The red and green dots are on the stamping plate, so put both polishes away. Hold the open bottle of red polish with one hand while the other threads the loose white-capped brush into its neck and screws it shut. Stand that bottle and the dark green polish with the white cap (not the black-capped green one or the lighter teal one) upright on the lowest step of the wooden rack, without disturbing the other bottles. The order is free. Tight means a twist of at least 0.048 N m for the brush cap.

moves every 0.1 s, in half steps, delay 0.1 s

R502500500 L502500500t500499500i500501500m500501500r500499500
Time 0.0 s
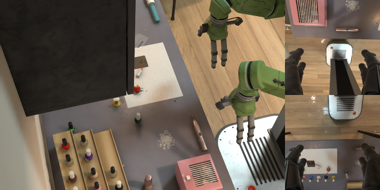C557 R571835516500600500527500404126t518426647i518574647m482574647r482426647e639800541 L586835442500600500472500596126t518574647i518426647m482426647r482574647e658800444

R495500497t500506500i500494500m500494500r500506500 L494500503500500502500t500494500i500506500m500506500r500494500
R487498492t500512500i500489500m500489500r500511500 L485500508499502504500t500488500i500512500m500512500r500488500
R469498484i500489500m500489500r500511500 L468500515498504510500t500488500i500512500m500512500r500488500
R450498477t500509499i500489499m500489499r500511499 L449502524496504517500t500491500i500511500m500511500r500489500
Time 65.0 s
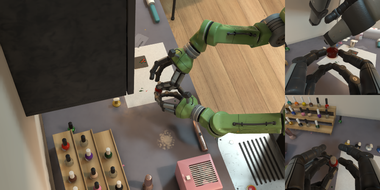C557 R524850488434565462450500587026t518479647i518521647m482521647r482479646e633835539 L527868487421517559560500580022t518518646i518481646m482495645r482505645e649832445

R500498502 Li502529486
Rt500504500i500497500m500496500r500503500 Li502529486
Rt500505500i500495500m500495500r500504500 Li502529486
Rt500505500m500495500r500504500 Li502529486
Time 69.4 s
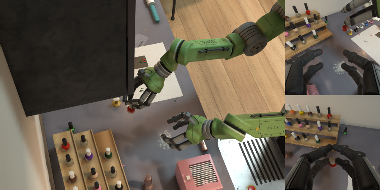C557 R495853464434565462450500587000t518494646i518507646m482513647r482486646e603831523 L534855439429566525533500594044t518530647i518470646m482470646r482530646e653824442

R430532442 L501496494497498496500
R435530445 L502498502
R444526452 L503498504500500500500
R461518468
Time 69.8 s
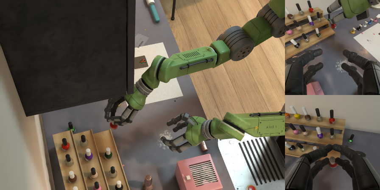C557 R481860453434565462450500587000t518494646i518507646m482513647r482486646e590826514 L534854438430567524532500595044t518530647i518470646m482470646r482530646e652824442

R477510481
R493502491
R500498498 Le491514497
hold
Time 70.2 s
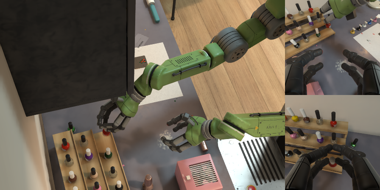C557 R478862450434565462450500587000t518494646i518507646m482513647r482486646e587825512 L534854438430567524532500595044t518530647i518470646m482470646r482530646e652824442

hold
R500500500e498490500 Le498490500
R498506498
R496512499
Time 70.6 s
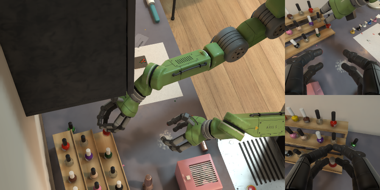C557 R477862450434565462450500587000t518494646i518507646m482513647r482486646e586823512 L534854438430567524532500595044t518530647i518470646m482470646r482530646e652823442

R491526497
R487532494
R489534494
R493532495
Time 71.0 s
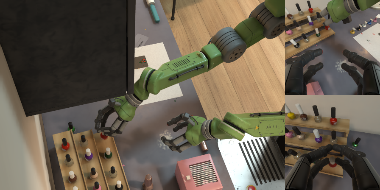C557 R475869448434565462450500587000t518494646i518507646m482513647r482486646e584823510 L534855438430567524532500595044t518530647i518470646m482470646r482530646e652824442

R498526498
R500518500
R502512502
R502506502
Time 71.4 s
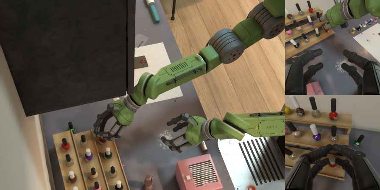C557 R474873448434565462450500587000t518494646i518507646m482513647r482486646e583824510 L534854438430567524532500595044t518530647i518470646m482470646r482530646e653824442

R502504502
hold
R502502502
hold
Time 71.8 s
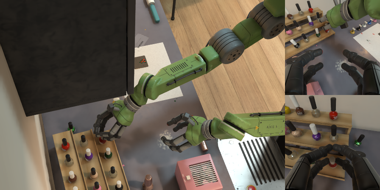C557 R474874448434564462450500587000t518494646i518507646m482513647r482486646e583824510 L534854438430567524532500595044t518530647i518470646m482470646r482530646e652824442

hold
Rt500498500i500501499m500498499r500502499
Rt500490500i500508500m500504500r500497500
Rt500485500i500513500m500508500r500493500
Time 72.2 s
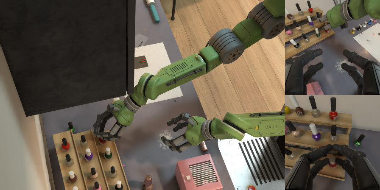C557 R474874448434565462450500587001t518491646i518509646m482514647r482485646e583824510 L534855438430567524532500595044t518530647i518470646m482470646r482530646e652824442

Ri500513501m500508500r500493500
hold
hold
hold
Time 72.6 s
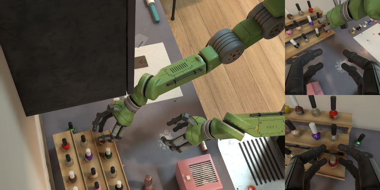C557 R474874448434565462450500587026t518479646i518521646m482521647r482479646e583824510 L534855438430567524532500595044t518530647i518470646m482470646r482530646e653824442

R502496502
R505492503
R511484506
R522470513
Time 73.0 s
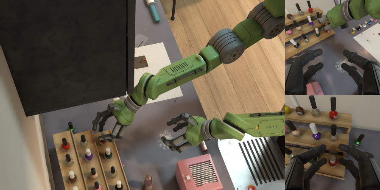C557 R475873448434564462450500587026t518479646i518521646m482522647r482478646e584825510 L534855438430567524532500595044t518530647i518470646m482470646r482530646e652824442

R533460519
R546448525
R557440532
R564438537
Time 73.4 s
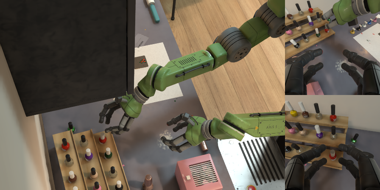C557 R484863453433564462450500587026t518479646i518521646m482522647r482478646e593827516 L534855438430567524532500595044t518530647i518470646m482470646r482530646e652824442

R564442537
R551456529
R533470519
R516486510
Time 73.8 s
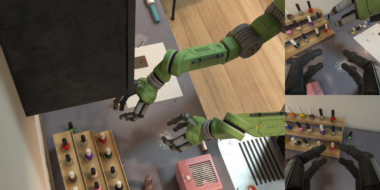C557 R494853459433564462450500587026t518479646i518521646m482522647r482478646e602829521 L534854438430567524532500595044t518530647i518470646m482470646r482530646e652824442

hold
hold
hold
hold
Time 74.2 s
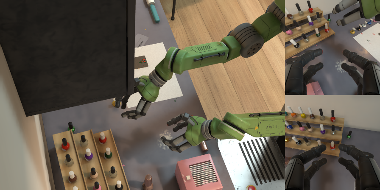C557 R495853460434565462450500587026t518479646i518521646m482522647r482478646e602829521 L534855438430567524532500595044t518530647i518470646m482470646r482530646e652824442

hold
hold
hold
hold
